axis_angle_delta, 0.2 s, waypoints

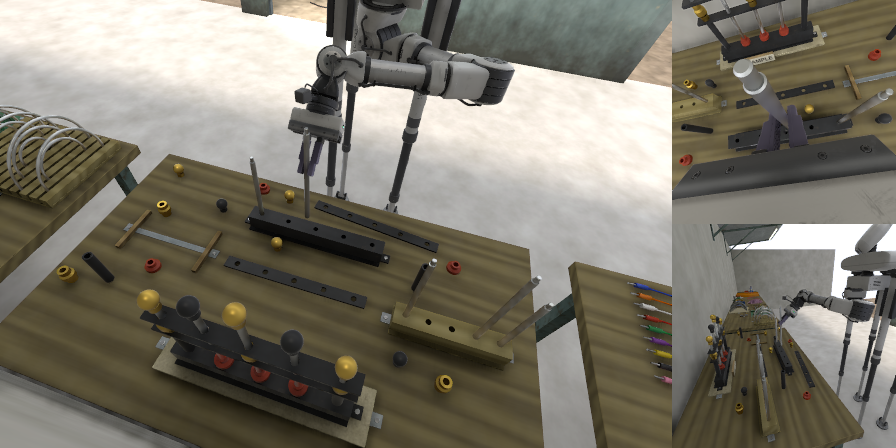R 738 -36 1062, 71 0 -70, 1 -100 1, 12. Base. Camera 1247 164 1556, -61 -15 -78, -30 95 5

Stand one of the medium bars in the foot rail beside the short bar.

position: 0.0 -0.4 0.0; gripper: 0.0
base: 0.0 0.0 0.0
